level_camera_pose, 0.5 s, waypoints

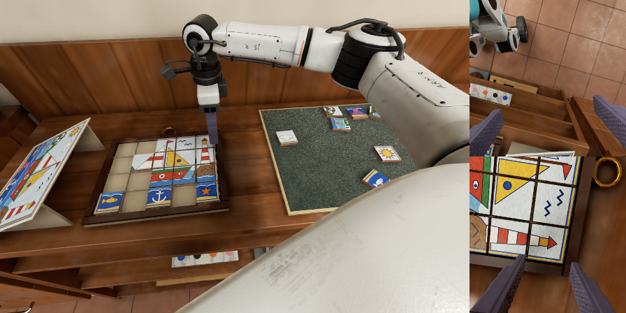R -65 409 442, 1 100 0, -12 0 99, 63. L -416 182 -75, 0 100 0, -87 0 -50, 128. Base. Head -30 50. Camera 466, 0 77 64, 100 0 0
R484602361501600500488500599063 L396546231500600500413500450128 B500500500 E500500

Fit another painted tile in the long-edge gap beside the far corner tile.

R530600374505600500487500599063 E501499
